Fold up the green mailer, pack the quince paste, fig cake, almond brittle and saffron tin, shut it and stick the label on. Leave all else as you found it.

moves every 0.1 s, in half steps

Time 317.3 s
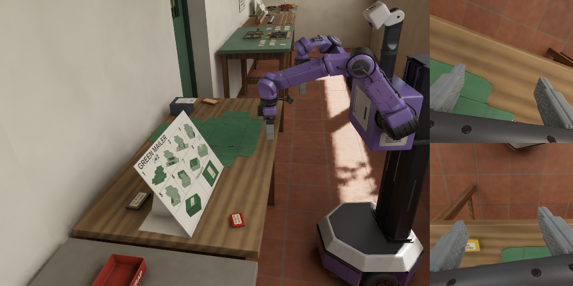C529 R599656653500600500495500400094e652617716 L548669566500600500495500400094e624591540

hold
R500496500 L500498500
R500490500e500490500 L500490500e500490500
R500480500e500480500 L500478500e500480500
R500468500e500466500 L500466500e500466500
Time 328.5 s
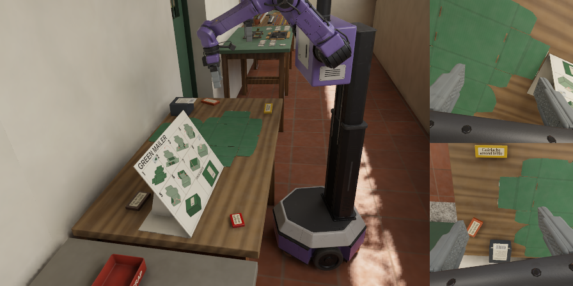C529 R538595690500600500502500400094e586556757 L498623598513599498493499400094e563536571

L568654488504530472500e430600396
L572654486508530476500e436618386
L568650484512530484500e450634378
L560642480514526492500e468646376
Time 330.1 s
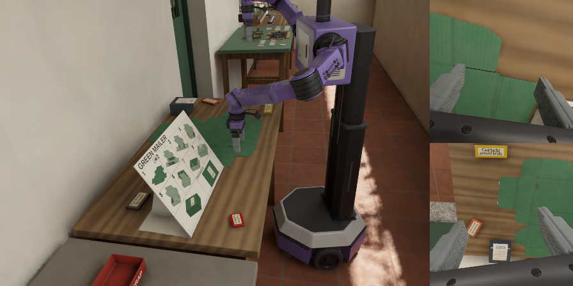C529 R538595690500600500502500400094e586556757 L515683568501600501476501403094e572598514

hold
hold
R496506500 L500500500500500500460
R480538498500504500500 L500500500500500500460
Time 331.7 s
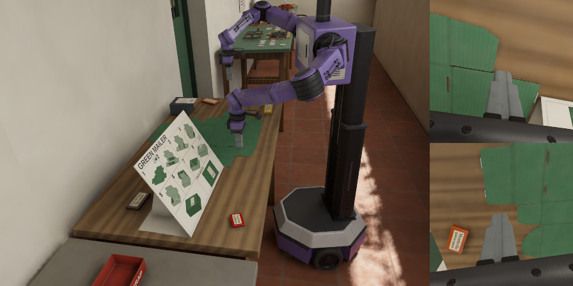C529 R509648686501600500487501401000e561570747 L515683568500600500477500403000e573598514

R434622490498510502500
R434624492498510502500e446558454
R434624492498510502500e448564450
R434622492500510502500e450572446
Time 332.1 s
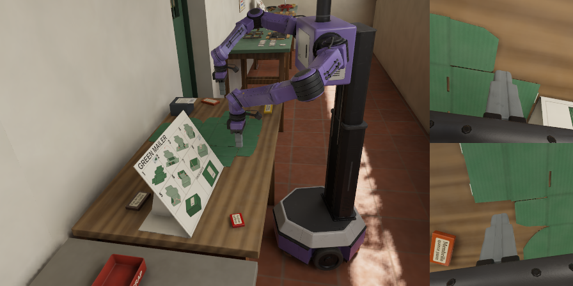C529 R498667684501600500481500402000e552579739 L515683568500600500477500403000e573598514

R438616492500510502500e456574446
R456584494e470552458
R476548496e484530476
R490518498500502504500
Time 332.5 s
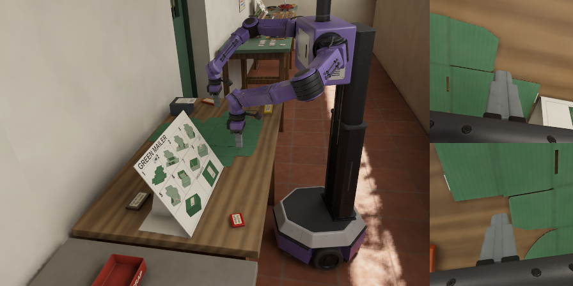C529 R491682683501600500477500403000e546588732 L515683568500600500477500403000e573598514

hold
hold
hold
R498544502 L500544500
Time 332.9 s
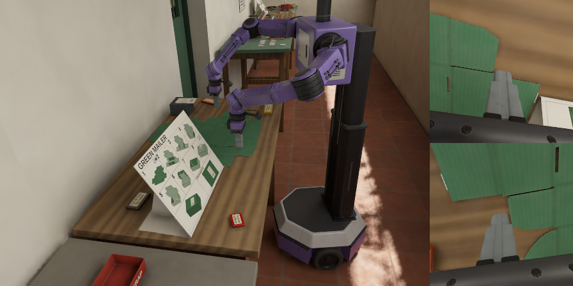C529 R490683683500600500477500403000e546588732 L515683568500600500477500403000e573598514

R498582502 L500584502498500500500
R500590502e490554478 L502590502
R500566500 L500568502
R500542500 L500542500500500502500
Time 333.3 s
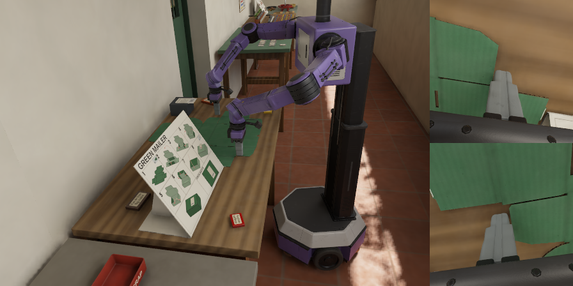C529 R490695683500600500477500403000e544595728 L515695568501600499477500403000e570602517

R502526500 L502528500
R502518500
hold
hold
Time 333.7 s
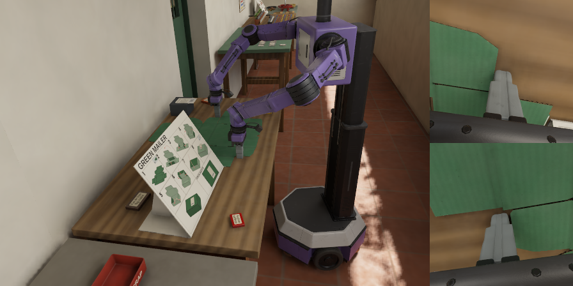C529 R490698683500600500477500403000e544597728 L515698568499600500477499403000e569603517

hold
R504504498 L496504500
R508502494 L494502502
R506500498500498500500 L500502508500498500500
R502500502500494500500 L512500514500494500500e502504500
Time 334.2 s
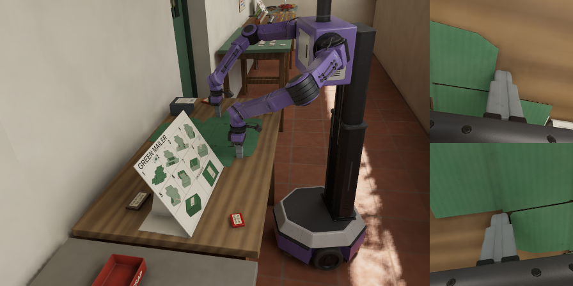C529 R491698683500600500477500403000e544596728 L515698568500600499477499403000e569603517

R496500510500490498500 L526500524500490500500e506508498
R492500518500488498500 L542500532500486500500
R490500524500484500500 L552500540500484500500
R488500526500482500500 L560500544500482500500
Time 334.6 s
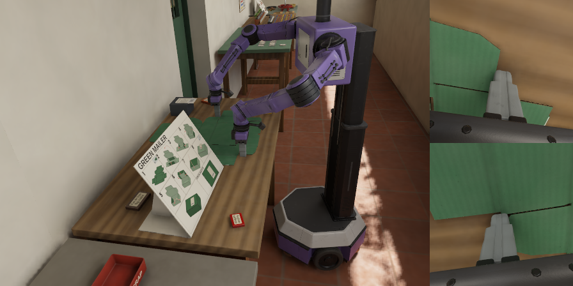C529 R490698685500600500483500401000e545597728 L520698572500600499483499401000e570604517

R488500526500482500500 L562502546500482500500
R488500524500482500500 L562500546500482500500
R488500522500482500500 L560500546500482500500
R488500520500484500500 L554500544500484500500
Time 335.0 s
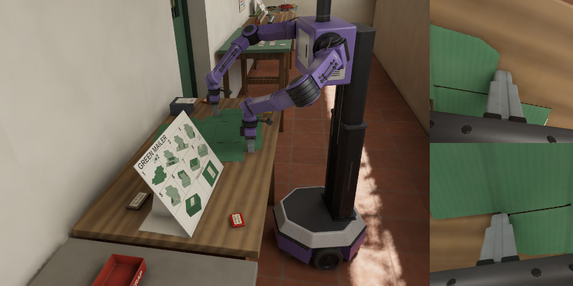C529 R488698689500600500493500400000e545597730 L530698580499600499493499400000e570604517

R492502514500486500500 L546502538502486500500
R492500512500488500500 L536500530502488500500e498508504
R492500510 L526500516e504508500
R492492512 L518492502e510502494
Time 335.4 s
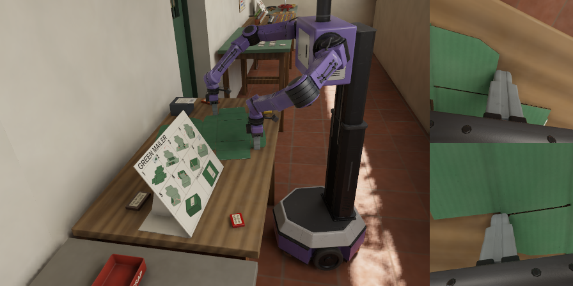C529 R486698691500600500500500400000e545598730 L536698585499600500501500400000e569605518

R496458520e512482526 L510460486e522482480
R506424532 L502430472e532468470
R540420552 L476424452
R576442568 L450442434
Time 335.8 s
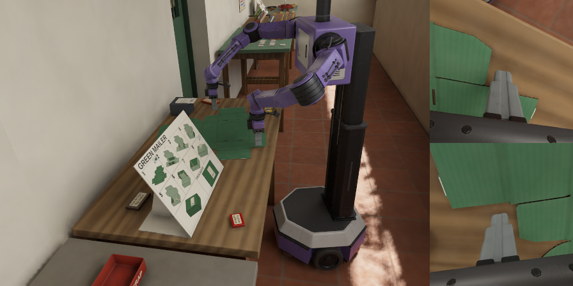C529 R487689695500600500501500400000e548593736 L537690581499600500501500400000e574602514

R604468580500500500500 L424464422
R616484584e598478602 L412480416
R620490584e612488598 L406486414
R616492578e614498586 L410490416
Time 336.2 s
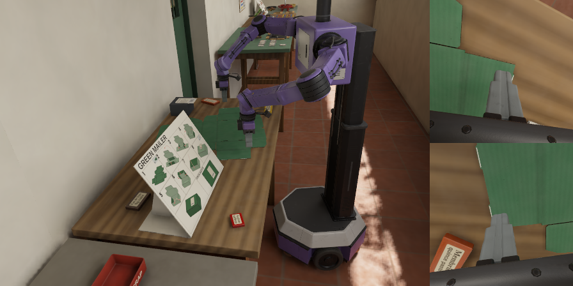C529 R504684709499600500501500400000e563588753 L524685568500600500501500400000e577598511

R586494556 L436492438
R550498530
L486498486
hold
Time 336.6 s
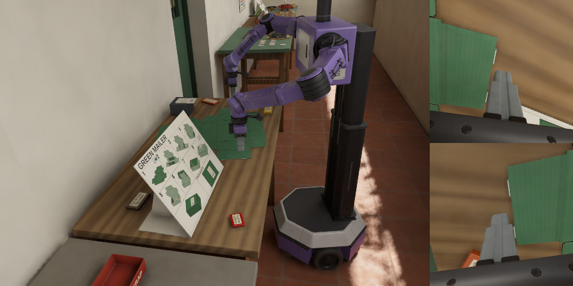C529 R514684716499600500501500400000e573588760 L516684561500600500501500400000e577598511

hold
hold
R490542500500504500500 L488520500498502500500
R480578500500506500500 L474540500
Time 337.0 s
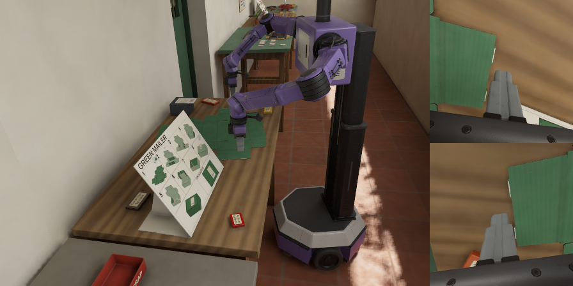C529 R514685716500600500501500400000e573589760 L516684560500600500501500400000e576598511

R478590498 L460560500500504500500
R484572498 L456566500500504500500e466532530
R492542496 L468560500
R500520494 L484548500
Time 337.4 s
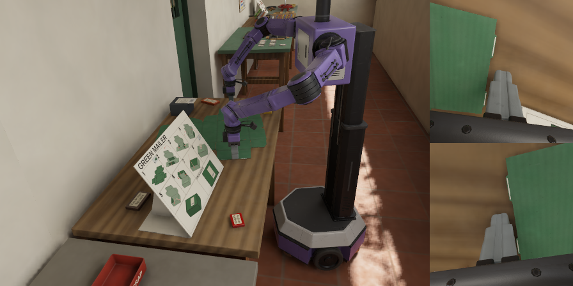C529 R511697716501600500498500400000e566592755 L509694560500600499499499400000e570602516

R502504486 L496530502
R502502480 L500516506
R500498480 L500506514
R500494486498500500500e500504500 L500502520
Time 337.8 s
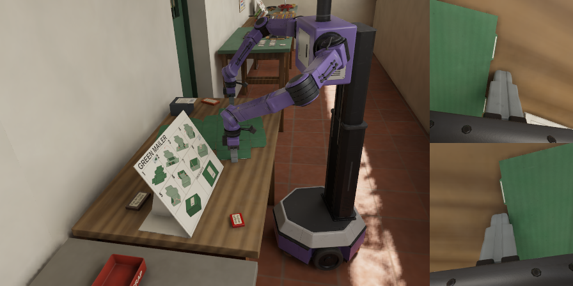C529 R511698713500600500498500400000e565592754 L509698561500600499499499400000e569604517

R500486494486500500500e522504516 L500498522
R500476498472500500500e540506528 L502494518504500500500
R500466494462500502500 L502486514514500500500
R498456484458500502500 L502476512528500498500
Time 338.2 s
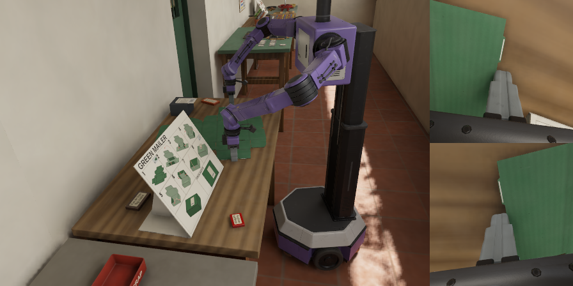C529 R511695713500599489498489401000e569593757 L509697563500600501499501400000e569604518

R498446470458500502500 L502464512538500498500
R498440454460500502500 L502456518544500498500
R496440436466500502500 L500448530544500500500
R498448426476500502500 L500444546542500500500
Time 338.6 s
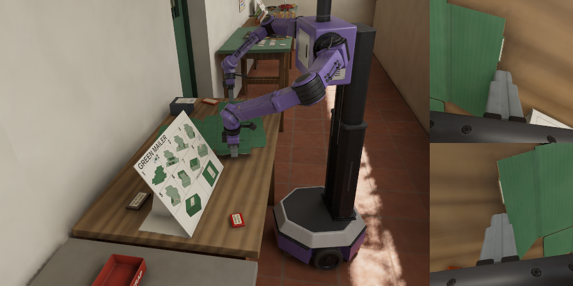C529 R511686708499595469498469405000e575592761 L509691564500598521499521402000e574602513

R498464436488500500500 L500442564534500500500
R498486458500500500500 L502448576526502498500e500500500
R500516506516500498500 L502464568512502498500
R502536546528498498500e490500494 L500480542500500500500
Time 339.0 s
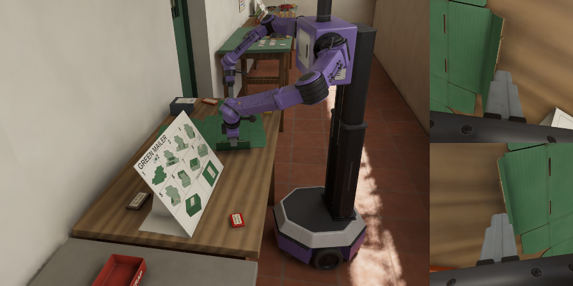C529 R511680702499594467498467406000e574590761 L509682573501594535498535406000e575601513

R502536562530498498500e492500496 L498506494484500500500
R496518554528500498500e498500498 L496526454472500502500
R468500520524500500500e468492482 L496524434470500502500
R438490482522500500500e432490456 L494510442472500502500
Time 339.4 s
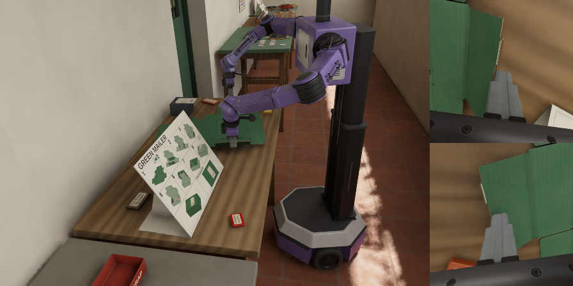C529 R510684710500598482498482402000e573590760 L509684570500597524498524403000e574601513

R412490454520500500500e404490432 L476494488480500500500
R400490440518500498500e396494416 L454486538484500500500
R396490434518500500500e400496406 L434480580486500500500
R398494434518500500500e408502400 L428478600486500500500
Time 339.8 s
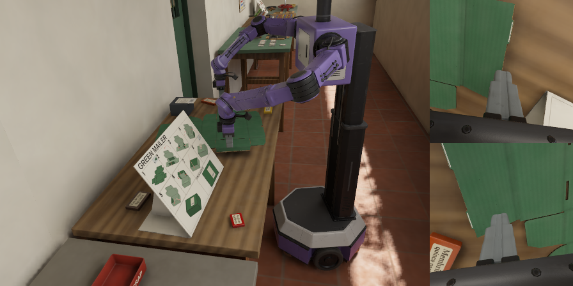C529 R496683701501600492498492400000e557589747 L503683571500599514498514401000e567600518

R412514442516500502500 L428478606486500502500
R430534452512500502500 L432482608488500502500
R456536468 L440498610488500502500
L448514614488500502500e434516616
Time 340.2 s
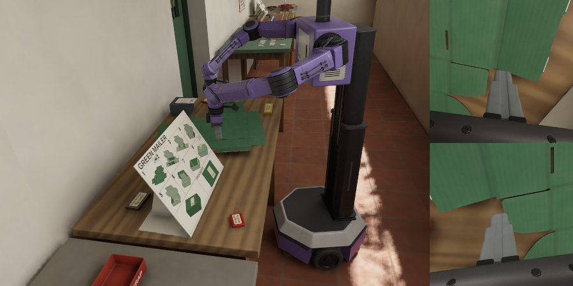C529 R483686693501600500498500400000e546592732 L492680588500600507498507400000e553600533

L456528616488500502500
L462534618488500502500
R502502502500500500500 L466540620
L468540614e476534632
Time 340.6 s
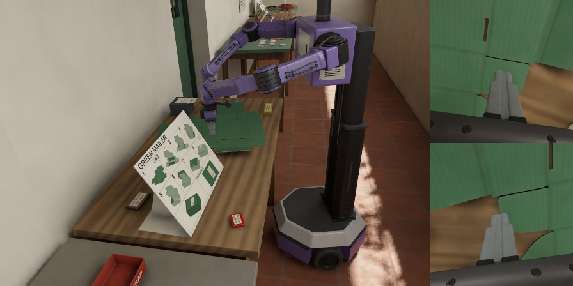C529 R482687692500600500498500400000e546593731 L484685607501600500498501400000e544603554

L476530582498500502500
R500500500 L488516546
L496506516
hold
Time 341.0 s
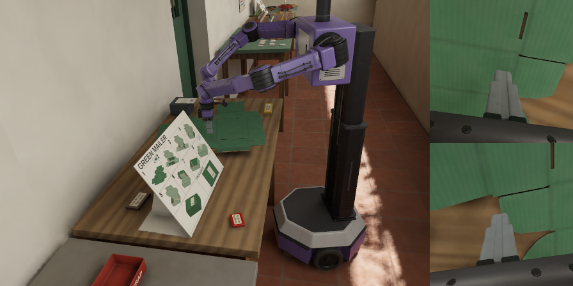C529 R482688692500600500498500400000e546593731 L481689617500600499498499400000e542607566

hold
hold
R494526518 L498520516500498500500
R492550530500498500500 L496538530
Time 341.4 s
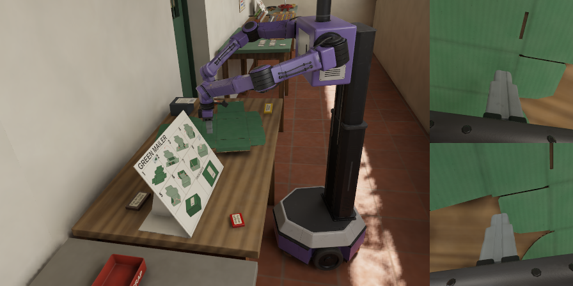C529 R482688693500600500498500400000e545593731 L481689618500600500498500400000e542607567

R492562530 L498548530
R494556518e500538490 L498546518
R498536504 L500532506
R500518494 L500520500
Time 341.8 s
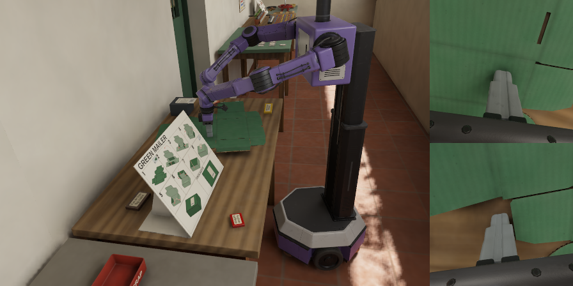C529 R481697696501600500499500400000e545599729 L480697622500600499499499400000e543611574

R500506484
R500502478
R498498482
R498494486496500500500
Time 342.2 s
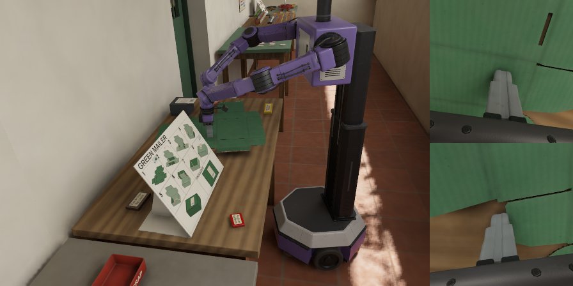C529 R481698695500600501499501400000e545600728 L481697622500600499499499400000e543612575

R498486488484500500500
R500476488468500500500
R500466484456500500500
R500458480450500502500
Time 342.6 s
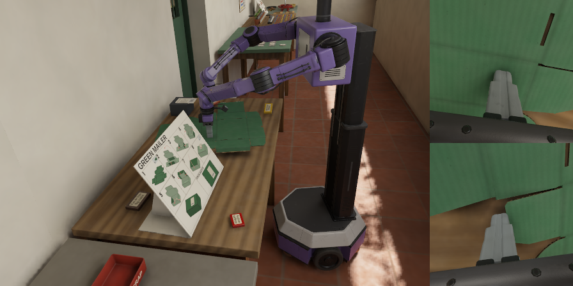C529 R481695693500599488499488401000e547599732 L480697621500600500499499400000e543612575

R498450466448500502500
R496446452450500502500
R496450436454500502500e516518520
R496462434464500502500
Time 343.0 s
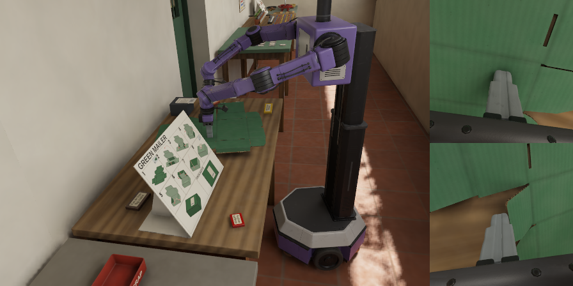C529 R481687688500592462499462408000e551600738 L480697621500600499499499400000e543612575

R498482482488500500500
R500504540512500500500
R500532576532500498500
R500556580544500498500
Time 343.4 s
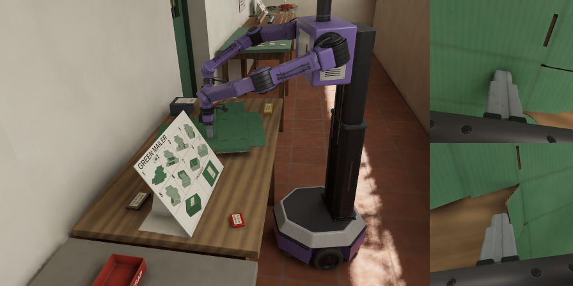C529 R481686689500592462499462408000e552600739 L480697621500600500499500400000e543611575

R500568556546500498500e480504470
R500564526546500498500e472506456
R498546492546500500500e466500444
R498524468542500500500
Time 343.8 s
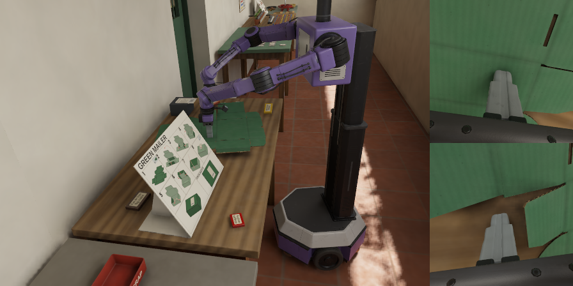C529 R481696695501599486499486401000e548601733 L480697621500600499499499400000e543611575

R496500466516500500500
R498484476488500500500
R498468484464500502500
R498460482454500502500
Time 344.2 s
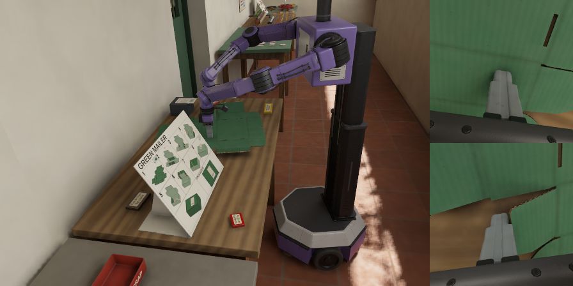C529 R481695691500599487499487401000e546600731 L480697621500600500499500400000e543611575

R498452472450500502500
R498448456450500502500
R496452438454500502500e518518522
R496460426460500502500
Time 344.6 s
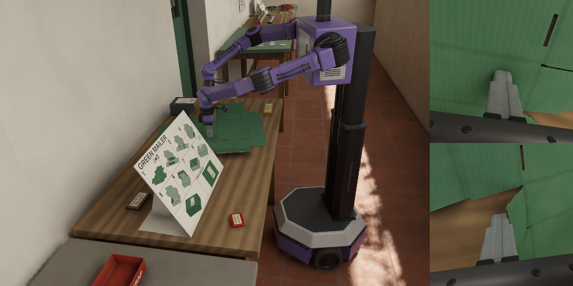C529 R481687685499592461499461408000e550601738 L480697621500600499499499400000e543611575

R496480418480500500500
R496498414500500500500
R496516412522500498500
R496530416536500498500
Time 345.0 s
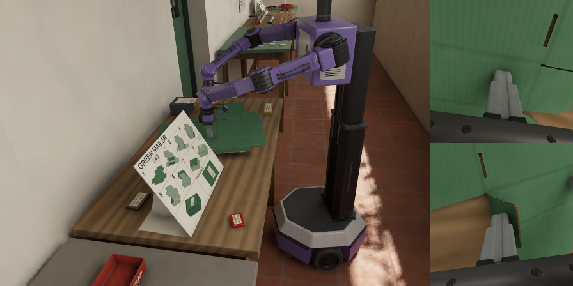C529 R481685671500590456499456410000e548601733 L480697621500600499499499400000e543611575

R496544428544500498500e452494402
R496554444544500500500
R498552462534500500500
R498542478522500500500
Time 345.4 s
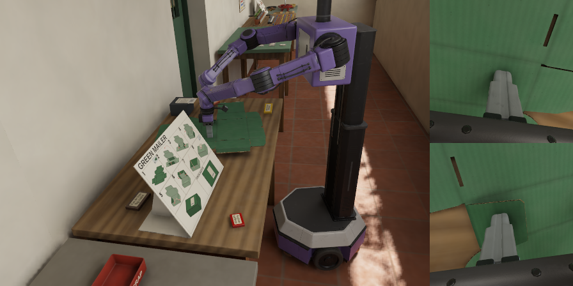C529 R481692661500598478499478402000e541601718 L480697621500600499499499400000e543612575

R498528490
R500510500
R500474520494500502500
R500440546486500502500
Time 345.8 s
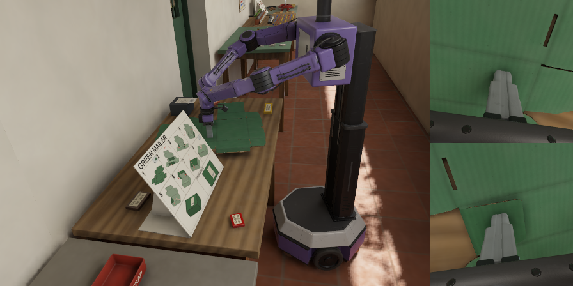C529 R481694660500598482499482402000e540601715 L480697621500600500499500400000e543612575

R500430582486500500500
R502434606e538466596
R506422594e540462586
R510406566
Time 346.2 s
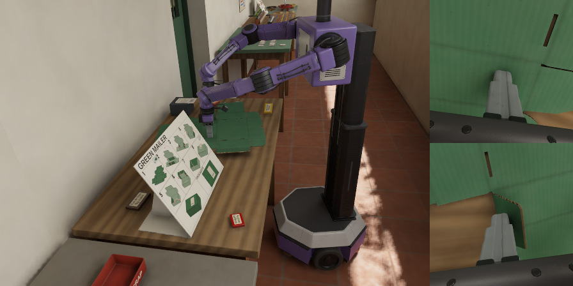C529 R481683674500597476499476403000e545595729 L480697621500600499499499400000e543611575

R508418534
hold
hold
hold
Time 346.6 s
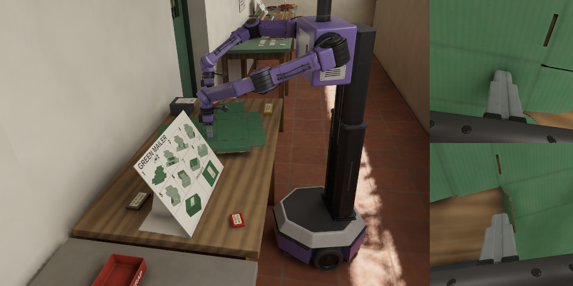C529 R482673678500597476499476403000e548590735 L480697621500600499499499400000e543611575

R498498500
hold
R496498482504500500500 L500488498
R494498450512500500500 L500452492
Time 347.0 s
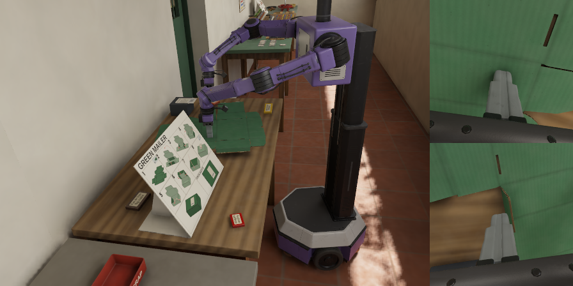C529 R482673678500597476499476403000e547590734 L481697621500600499499499400000e543611574

R492502420520500500500 L498430468e492464438
R492512404526500500500 L498432432e496466416
R494538416528500500500 L498454402
R494568444528500500500 L496474384
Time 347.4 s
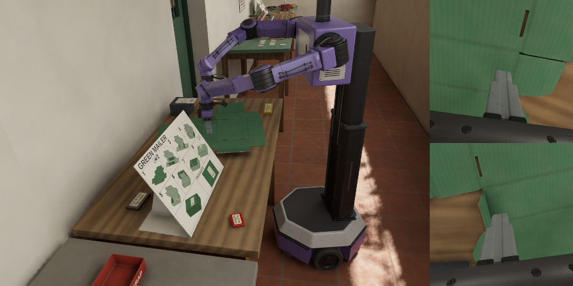C529 R481675665500599488499488401000e541588721 L480687613499600499499499400000e542606563

R498596474524500500500e480548422 L496490378
R498610494516500500500e490564440 L496498378
R500602502510500500500e496562454 L498516392
R502582502e500552468 L498548416
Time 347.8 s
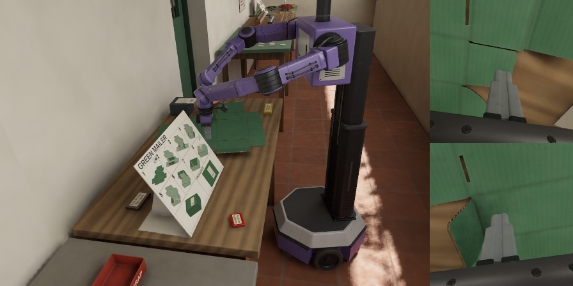C529 R481690662501600499499499400000e539597709 L480686594499600500499500400000e546604549

R502554500502500502500e502538484 L500568444
R500532500e502522492 L500568470
R500518502 L500550490
L502530502
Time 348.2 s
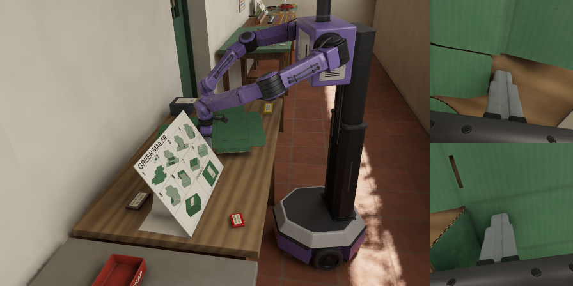C529 R481697661500600500499500400000e539601706 L480696587500600500499500400000e547609548

L500514510
L500506518
L500500520
L500498518
